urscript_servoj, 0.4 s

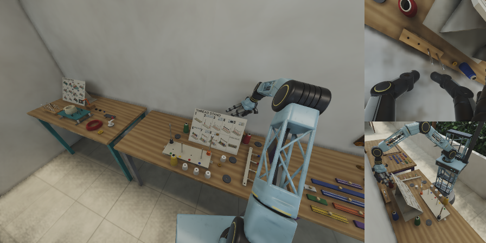R joints 28 47 11 68 6 56 -123, 894 -274 201, 24 14 -96, -17 98 10, 23, tips 0 -24 176, 30 124 157, 0 22 178, -30 125 157. Torso joints 487. Base. Camera 25 206 827, 77 3 -64, 3 -100 0
servoj([0.4942, 0.8167, 0.1928, 1.1879, 0.1041, 0.9699, -2.1525])
rq_move(217)
set_thumb([0.000, -0.024, 0.176])
set_index([0.030, 0.124, 0.157])
set_middle([0.000, 0.022, 0.178])
set_ring([-0.030, 0.125, 0.157])
set_torso([0.487])
set_base([0.000, 0.000, 0.0000])

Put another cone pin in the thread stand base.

servoj([0.5086, 0.8457, 0.2167, 1.2272, 0.0941, 0.9186, -2.2162])
set_base([0.000, 0.000, 0.0002])
